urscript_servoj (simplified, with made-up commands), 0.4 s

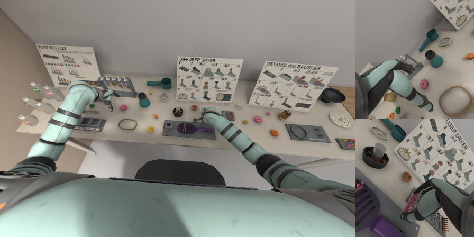R joints 22 21 -41 88 24 -76 72, 470 -127 67, 0 0 -100, 100 -2 0, 36, tips 13 6 104, 13 72 105, 5 37 59. L joints 9 46 -3 105 63 -84 39, 455 381 202, -1 0 -100, -100 2 1, 81, tips 13 10 103, 18 -89 104, 3 -89 105. Torso joints 386. Base. Camera 68 6 722, 51 3 -86, 7 -100 0
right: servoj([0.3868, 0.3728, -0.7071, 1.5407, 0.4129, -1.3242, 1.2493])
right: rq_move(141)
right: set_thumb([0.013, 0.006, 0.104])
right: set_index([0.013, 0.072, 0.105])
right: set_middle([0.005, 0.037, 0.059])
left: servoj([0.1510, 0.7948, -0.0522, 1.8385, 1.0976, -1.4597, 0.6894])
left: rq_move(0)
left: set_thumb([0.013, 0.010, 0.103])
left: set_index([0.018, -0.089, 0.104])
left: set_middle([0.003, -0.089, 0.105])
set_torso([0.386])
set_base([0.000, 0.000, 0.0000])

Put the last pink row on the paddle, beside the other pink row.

right: servoj([0.3272, 0.2087, -0.7803, 1.6040, 0.2896, -1.4934, 1.3801])
right: rq_move(188)
right: set_thumb([0.013, 0.009, 0.104])
right: set_index([0.012, 0.069, 0.105])
right: set_middle([0.005, 0.037, 0.058])
left: servoj([0.1520, 0.7952, -0.0522, 1.8389, 1.0983, -1.4610, 0.6904])
set_base([0.000, 0.000, 0.0002])
